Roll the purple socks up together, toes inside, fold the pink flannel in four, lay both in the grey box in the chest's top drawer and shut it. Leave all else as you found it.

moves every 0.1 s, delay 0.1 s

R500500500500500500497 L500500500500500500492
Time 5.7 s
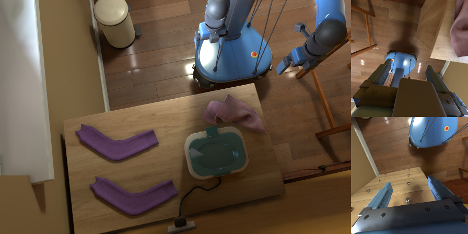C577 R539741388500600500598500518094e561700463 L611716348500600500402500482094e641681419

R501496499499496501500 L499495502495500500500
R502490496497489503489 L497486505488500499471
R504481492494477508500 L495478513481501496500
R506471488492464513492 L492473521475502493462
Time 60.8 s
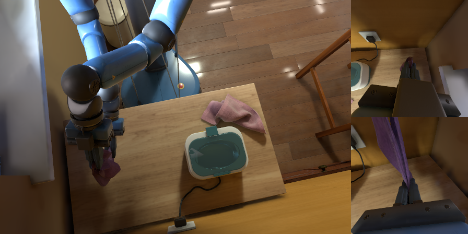C577 R447720269499547412400492497008e421701396 L452666260496573432400500507006e491670354

R502500500501505487500 L509502499503497502500
R503501500501509478500 L517504500505495504500
R503501499502512470500 L523506501506494505500
R504501500503514465500 L528510502507493506500
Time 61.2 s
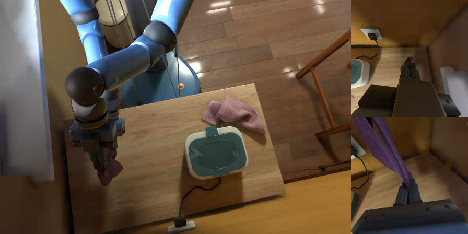C577 R448721269502547412402517507008e421701396 L458668260496576436400496500006e494670353

R504500499503515462500 L528512504508492507500
R504501499503515462500 L527514508507492507500
R504501500504515463500 L526516510507492506500
R504501500505516463500 L524518512506492507500
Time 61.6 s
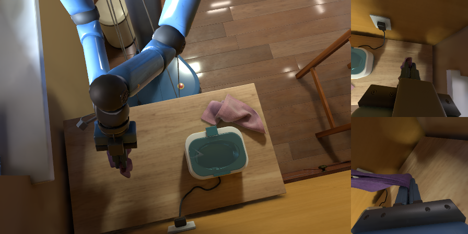C577 R450721268510548413431566529008e422701396 L470674262496583444402487488006e501674353

R504500500505516462500 L520520514506492507500
R504500500506515462500 L516521515505493507500
R504501500507515462500 L514521515505493508500
R504501499507516463500 L511521515505493508500
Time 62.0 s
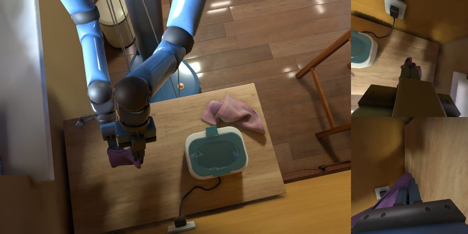C577 R452722268517548414486588546008e422701396 L478683268492587450406478475006e508680357

R504501499508516463500 L509521514505494508500
R503501499509515462500 L506522514504494508500
R503501499509515463500 L504522514503494508500
R504500500509515463500 L503522513503494508500
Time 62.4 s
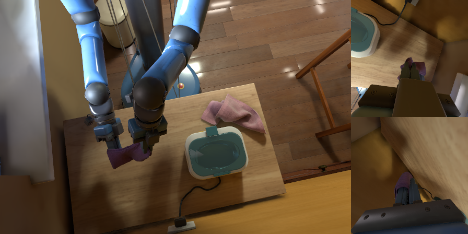C577 R453722268523547415539576552008e422701396 L482691274487588455411470466006e512684362

R504500500510515463500 L501522513503494508500
R503501500511515463500 L499521512502495509500
R504501499511515463500 L497521510502496509500
R504501499512515463500 L496520508502496508500
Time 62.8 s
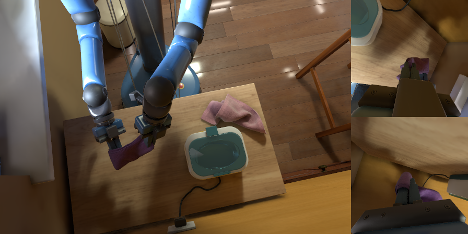C577 R455722268530544415586526544008e422701396 L482702280478588457420459456006e516691371

R503500499512515463500 L494519507501496508500
R503500499512514463500 L492518505500497508500
R503501500513514463500 L491517504500497508500
R502500500514514463500 L490515502500497509500
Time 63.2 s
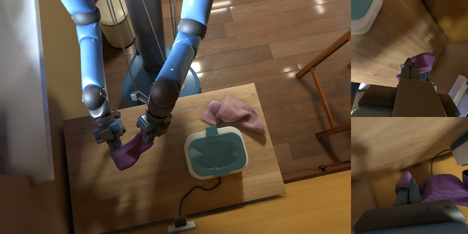C577 R457723267536541416592468523008e423701395 L479711282470585457428451452006e519694378

R501499500514514463500 L488513501500498509500
R500499500514514463500 L488512499500499508500
R500500501514514463500 L487510498499500508500
R500499500515513463500 L487508496499500508500
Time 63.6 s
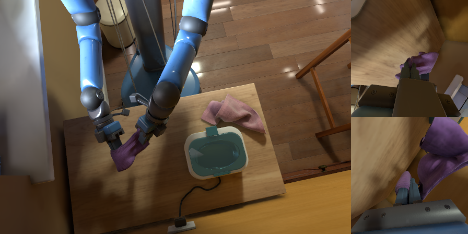C577 R457723267540537416561421494008e423701396 L474717282461581457436442450006e520695380

R500499500515513463500 L488507495499500508500
R500499500515513463500 L488504494498500508500
R500500500515513463500 L489503494498501508500
R500499500516512463500 L490502493498501508500
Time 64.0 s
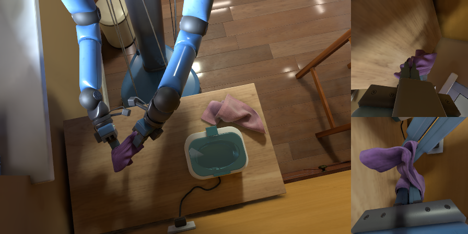C577 R457723267543533416506406467008e423701396 L468719280451575455443434451006e520695380

R500499500516511464500 L490500492498501508500
R501499500516511465500 L491498492498502508500
R501499500515510467500 L493496492498502507500
R501499501511507475500 L495496494498501505500
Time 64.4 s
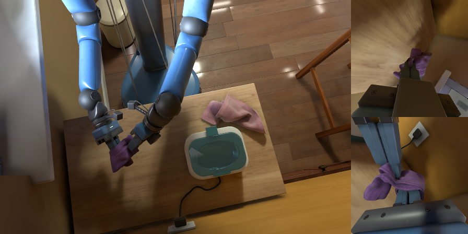C577 R457722267545529415451429450008e423701396 L464719276442567455450426454006e520694378

R500500501507505484500 L497498497499501503500
R500500500503503492500 L499499499499501502500
hold
hold
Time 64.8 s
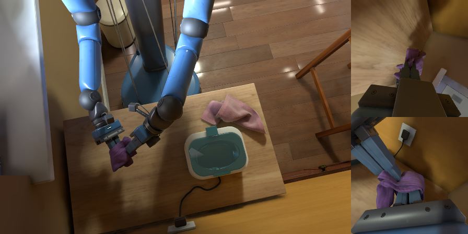C577 R457722267545526415434445448008e423701396 L463718275438564455453423456006e520694378

hold
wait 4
L499500500500500500522
hold
hold
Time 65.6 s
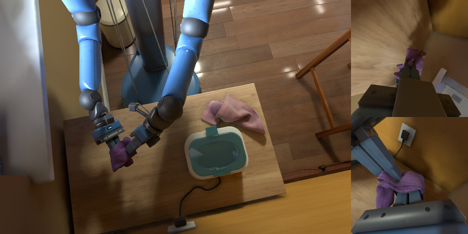C577 R457722267545526415435445448008e423701396 L463719275438564455453424456010e520694378

hold
hold
hold
L502499502500500500516
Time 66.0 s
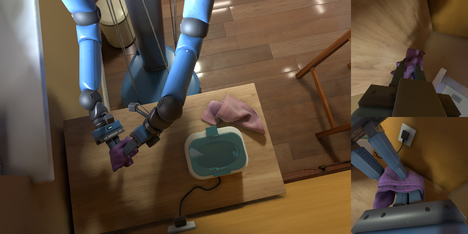C577 R457722267545526415435445448008e423701396 L463719275438564455453423456028e520694378

L506497504
L510495505502501500540
L514493503505503499540
L511494494508506497532
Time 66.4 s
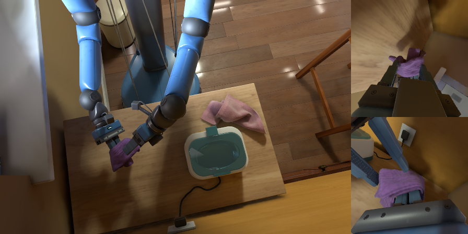C577 R457722267545526415435445448008e423701396 L467717277438566458451425455073e521694377

L502498482512509496500
L495501474515511496506
L492502472515511496500
L489506478512509497500
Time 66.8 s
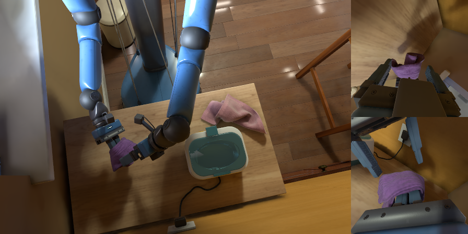C577 R457723267545527415435445448008e423701396 L466717267437576482440438449093e518681355

L484514488508505498500
L481520495
L481522499
L484519500500500500500
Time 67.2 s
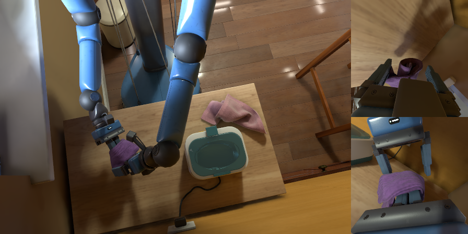C577 R457722267545526415435445448008e423701396 L458725263438578491436443448093e513671346

L489514500
R500500500 L495507499500500500470
L499504500
L500501500499500500460
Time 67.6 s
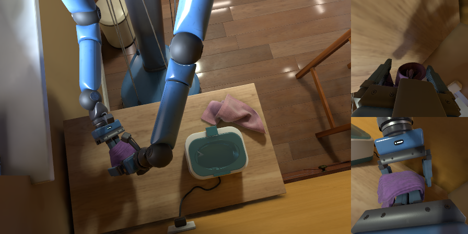C577 R457723267545526415435445448008e423701397 L455729263438578491436443448093e512669344

L500499501499500500460
L500499501500500500460
L500500501500500500460
L500500500500500500460
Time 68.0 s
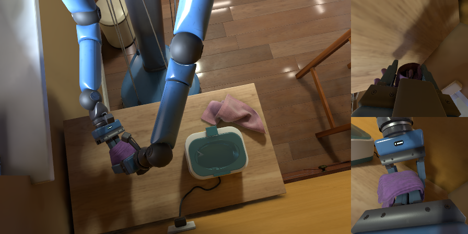C577 R457722267545526415435445448008e423701397 L455729263438578491436443448046e512669345

L501500500500500500490
L501500501501500499490
L500501502501500499490
L499500502500500500490
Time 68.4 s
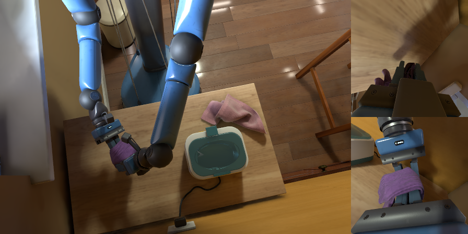C577 R457722267545527415435445448008e423701397 L455729263438578491436444448036e512669344

L499500501500500500490
L500500501500500500490
L500500501500501500490
L500500501500501500490
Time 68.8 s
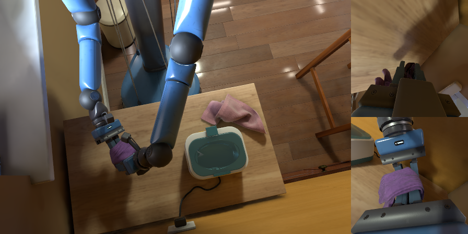C577 R457723267545527415435445448008e423701397 L455729263438578491436443448027e512669344

L500500501500500500490
L499500502500500500491
L499500502500500500491
L499499501500500500494
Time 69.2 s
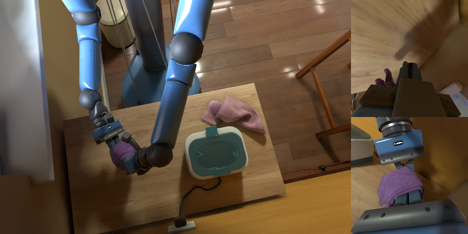C577 R457722267545526415435445448008e423701397 L456729263438578490436443448012e512670345

L499499501500501500494
L499499501500501500494
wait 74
R501500499500500500510
R501500499500500500508
hold
hold
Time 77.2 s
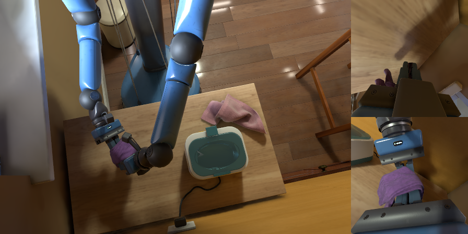C577 R457722267545526415435445448008e423701397 L456729263438578491436443448011e512669345

hold
hold
R500500500 L499500501
R499499501 L500500500
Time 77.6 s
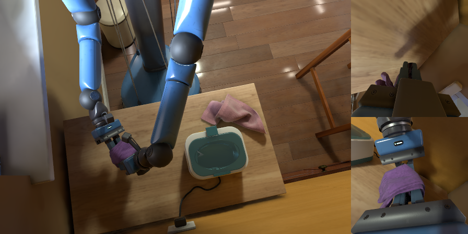C577 R457722267545526415435445448014e423701397 L456729263438578491436443448011e512669344

R498499503 L501500498
R497498506 L503501495
R495497509 L504501493
R494496511500500500497 L505501492
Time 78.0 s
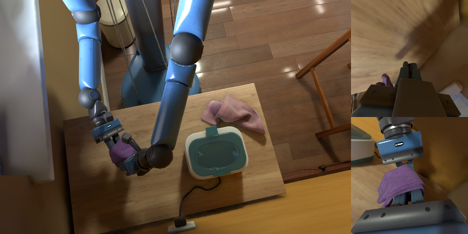C577 R456722269545526415435445448015e423700399 L456729261438578491436443448011e512666342

R494496511 L505502492
R495496511 L505502492
R494497511 L505502492499499500500
R491496513 L505502491498497499500
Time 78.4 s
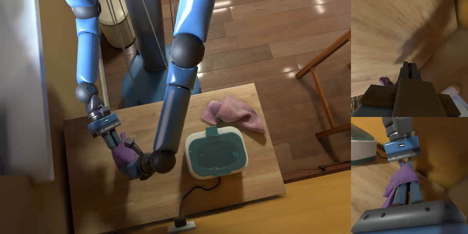C577 R454720274545526415435445448012e423700404 L458731258438578491436443448011e512660337

R487495515 L505502493497497499500
R484494516 L505501495
R484494514 L505501498
R488496509
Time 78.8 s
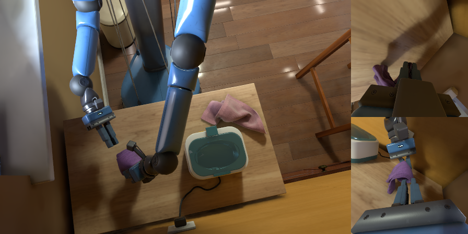C577 R447718280545526415435445448012e425698411 L460731255439578486437442448011e513660337

R493498504 L502500499
hold
hold
hold
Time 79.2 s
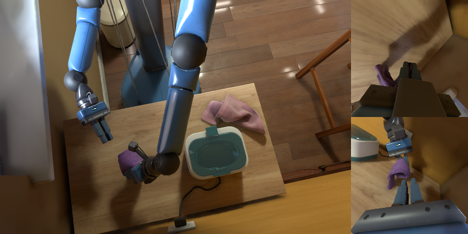C577 R445717282545526415435445448012e425698412 L461732255439578486437442448011e513659336

hold
hold
R500500501
L500499501
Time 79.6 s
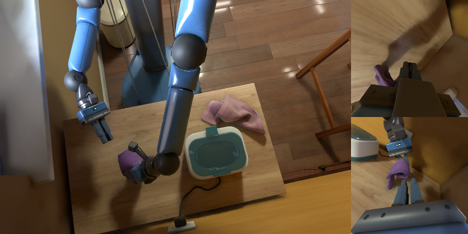C577 R445717282545526415435445448012e425698412 L461731255439578486437442448011e513659336

hold
hold
hold
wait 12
R492494499500500500520 L502499505499501498500
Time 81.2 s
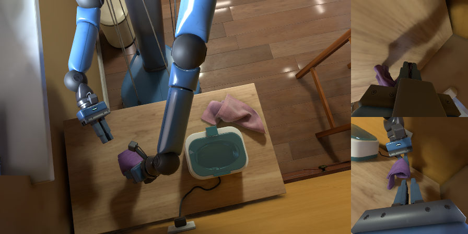C577 R445718282545526415435445448012e425698412 L461731255439578486437442448011e513660337

R484489497 L506497512498503496500
R488491498 L510496520497505493500
L514494527497506491500
L518493533496508489500
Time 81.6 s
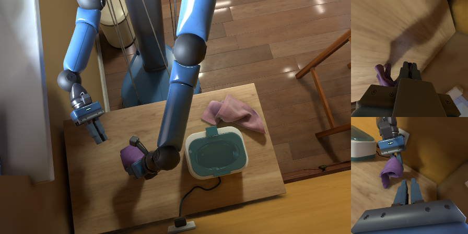C577 R440715281545526415435445448026e427698411 L465730261445582487430445454011e515674348

L520492538495509487500
L521493540495509487500
L522494540496509487500
L523498538497508488500
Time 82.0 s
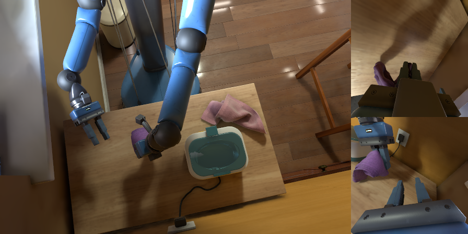C577 R441714282545526415435445448032e427698411 L474727277459590486416456467011e517687364

L524504536498506491500
L525510533499504495500
L527514530
L527517526
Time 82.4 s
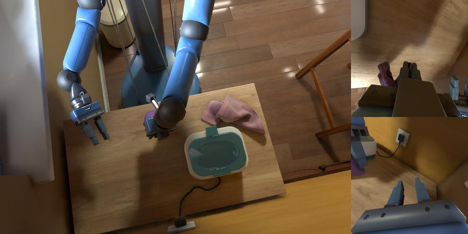C577 R440714281545526415435445448032e427698411 L485729293468594485410465475011e522695379

L527518521
L526518514
L526517508
L525516506
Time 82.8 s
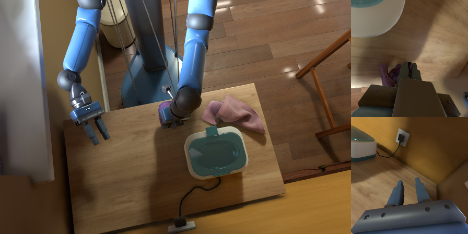C577 R441714282545526415435445448032e427698411 L497737301468593485410465475011e526698388

L522514505
L517510504
L511505502500500499510
L506503501
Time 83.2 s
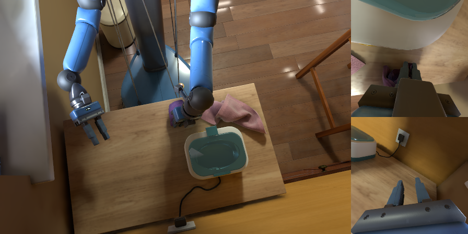C577 R441714281545526415435445448032e427698411 L506742303468594486410465475011e528698390

L503501501500501500531
hold
hold
R504499501501497502500 L499500499
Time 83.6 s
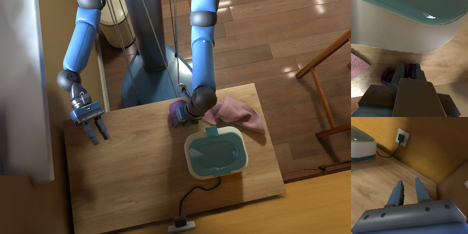C577 R440714282545526415435445448032e427698411 L507742303468594486410465476041e528698390

R511499503501493505500
R511499503500494505500
R505499502500497502500
R501500501
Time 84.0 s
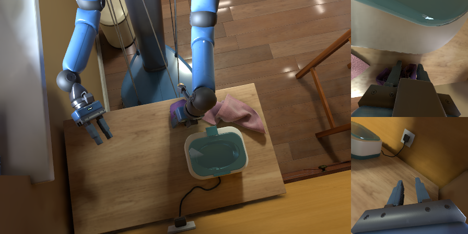C577 R444714282550530418442442443032e426699409 L507742303468594486409465476042e528698390

hold
hold
hold
R503500501500498502500 L500499501500500500503
R519498506501489509500 L501494501
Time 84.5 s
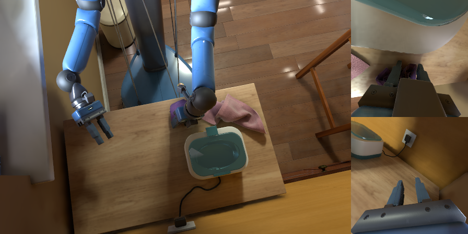C577 R444714283550530419442442443032e426699409 L507742303468594486409465476042e528698390

R536497511502479517500 L502488502500500500509
R544497514501473521500 L504478502
R546498516501471522500 L507471504499501500503
R546499516501471522500 L514470508497507499500
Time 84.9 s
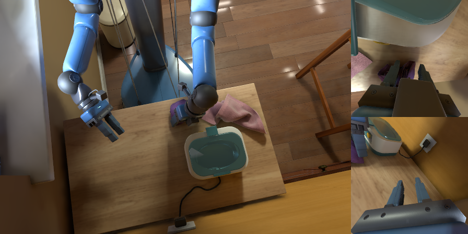C577 R460713287564546438480433429032e423700401 L508735304468594485409465476054e529698390

R545500516500472522500 L522474514494515498496
R545501516499472521500 L529486518491522497500
R544502516499472521500 L534498521490527496492
R543504515499472521500 L536503522489530496500
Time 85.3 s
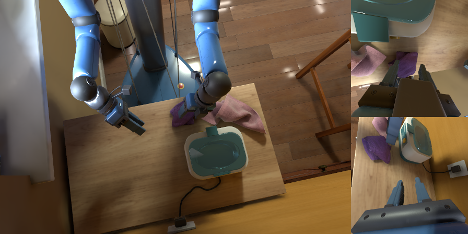C577 R480714294565568466533435432032e425701385 L518726310467593484406467504054e531699395

R542506515499472520500 L535504521488530496488
R541507514499473520500 L535505521488530496500
R540509513499474520500 L535505521488530496496
R540510513498475519500 L535505521488530496500
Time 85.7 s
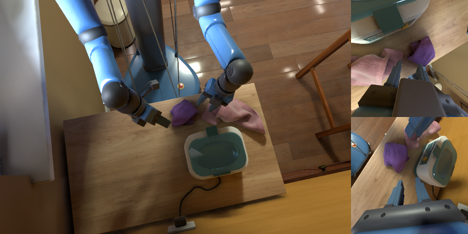C577 R498717300549586489575451456032e436698369 L534728319464592482417477551038e532700402

R540511513498475519500 L534505521488530495496
R540513513498475519500 L533505521488528494500
R539513512497476519500 L531504519487525494500
R537513511497478518500 L523503514490518496500
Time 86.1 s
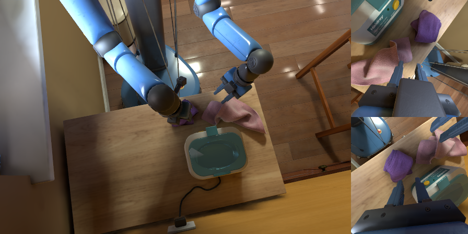C577 R516723306523597501597477491032e453690360 L549730328463591481446495584034e532701406

R535512509497481516500 L514502509494511497500
R526509507498486512500 L506501504497506498500
R516506504499491507500
R506503502499496503500
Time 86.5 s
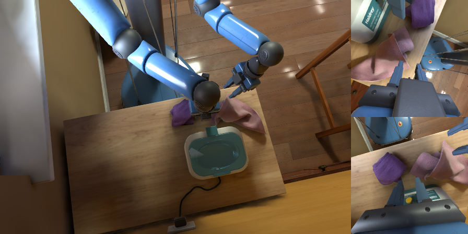C577 R530727309501600501598499517032e467682357 L555731332463590479459504591034e532701407

R501500501
hold
hold
hold
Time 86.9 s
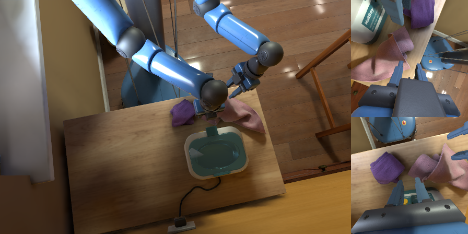C577 R531728310500600500598501519032e468682357 L555731332463590479459504591034e532701407

R500505499 L500502500501500500500
R499511499 L500506500
R498520499 L499511500502501501500
R498527499 L499516500503501502500
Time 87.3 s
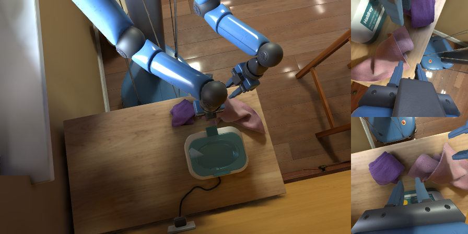C577 R531731309500600500598500519032e467682357 L555733332463591480459503591034e533701406

R498529499 L499520500502501501500
R499527499 L500522500
R500520500 L500518501
R500513501 L500512501
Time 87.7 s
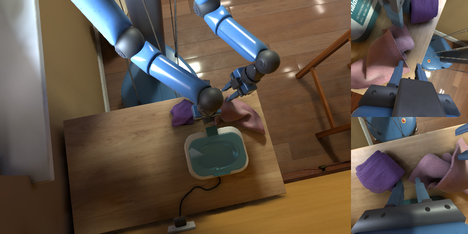C577 R530744309499600500598501519032e467683357 L554742332461591483460500592034e532701407

R500507501 L500508500500500500500
R500504500500500500490 L500504500500500500488
L500503499
R501504500500500500479 L501503499501500500477
